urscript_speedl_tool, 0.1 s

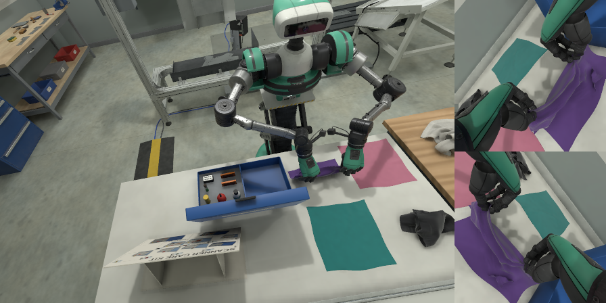R 241 860 498, -10 98 18, 44 20 -88, 0, tips 15 41 123, 21 53 126, 4 52 125, -13 47 121, -28 50 109. L 403 860 517, 4 98 19, 22 -20 96, 0, tips 16 -42 123, 22 -54 126, 5 -52 125, -13 -48 122, -28 -50 109. Base. Camera 1781, -11 78 61, 99 14 0

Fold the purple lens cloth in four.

speedl(in_tool([-0.022, 0.072, 0.030, 0.13, 0.00, -0.01]), a=5) # right
rq_move(255) # right
set_thumb([0.000, 0.000, 0.000]) # right
set_index([0.000, 0.000, 0.000]) # right
set_middle([0.000, 0.000, 0.000]) # right
set_ring([0.000, 0.000, 0.000]) # right
set_little([0.000, 0.000, 0.000]) # right
speedl(in_tool([-0.025, -0.070, 0.030, -0.17, -0.02, 0.00]), a=5) # left
rq_move(255) # left
set_thumb([0.000, 0.000, 0.000]) # left
set_index([0.000, 0.000, 0.000]) # left
set_middle([0.000, 0.000, 0.000]) # left
set_ring([0.000, 0.000, 0.000]) # left
set_little([0.000, 0.000, 0.000]) # left
set_base([0.000, 0.000, 0.00])
